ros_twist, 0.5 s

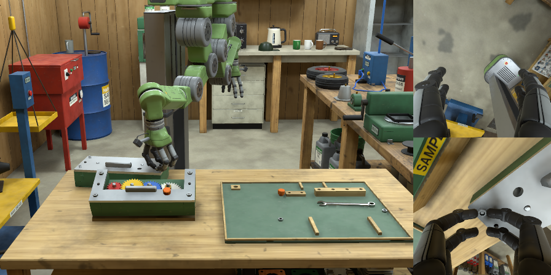R 74 -541 931, 6 11 -99, -89 45 0, 12, tips 18 -13 130, 18 15 131, -18 14 131, -18 -14 130. L 70 467 979, 0 0 -100, 66 -76 0, 126, tips 18 74 147, 18 -74 147, -18 -74 147, -18 74 147. Base. Camera 633 -1850 1498, -28 91 -31, 96 29 0

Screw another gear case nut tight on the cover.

right_twist: {linear: {x: 0.004, y: -0.002, z: 0.000}, angular: {x: 0.00, y: 0.00, z: -0.27}}
right_gripper: {position: 0.000}
right_thumb: {thumb_x: 0.000, thumb_y: 0.014, thumb_z: -0.010}
right_index: {index_x: 0.000, index_y: -0.026, index_z: -0.016}
right_middle: {middle_x: 0.000, middle_y: -0.027, middle_z: -0.015}
right_ring: {ring_x: 0.000, ring_y: 0.026, ring_z: -0.015}
left_twist: {linear: {x: 0.000, y: 0.000, z: 0.000}, angular: {x: 0.00, y: 0.00, z: 0.00}}
left_gripper: {position: 0.126}
left_thumb: {thumb_x: 0.000, thumb_y: 0.000, thumb_z: 0.000}
left_index: {index_x: 0.000, index_y: 0.000, index_z: 0.000}
left_middle: {middle_x: 0.000, middle_y: 0.000, middle_z: 0.000}
left_ring: {ring_x: 0.000, ring_y: 0.000, ring_z: 0.000}
cmd_vel: {linear: {x: 0.000, y: 0.000}, angular: {z: 0.000}}
